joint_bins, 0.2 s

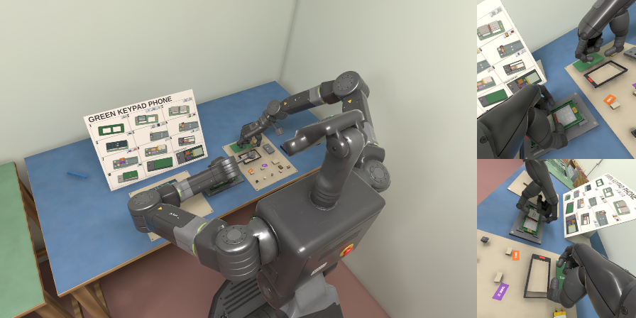R joints -66 147 32 87 -10 26 101, 517 -180 46, 0 0 -100, 35 93 0, 13, tips 17 28 106, 18 67 108, 6 44 74, -10 40 66, -22 39 60. L joints 69 25 -90 111 30 -75 95, 446 -21 27, 0 -23 -97, -100 3 0, 24, tips 16 -20 107, 17 -73 108, 6 -43 74, -10 -40 66, -22 -39 60. Torso joints 294. Base. Camera -212 437 1015, 53 -41 -74, -54 -84 9

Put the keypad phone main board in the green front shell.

128 128 128 128 128 128 128 32 128 128 128 128 128 128 128 128 128 128 128 128 128 128 128 131 142 128 133 132 135 124 84 128 132 129 127 123 128 128 128 128 128 128 128 128 128 128 128 128 128 128
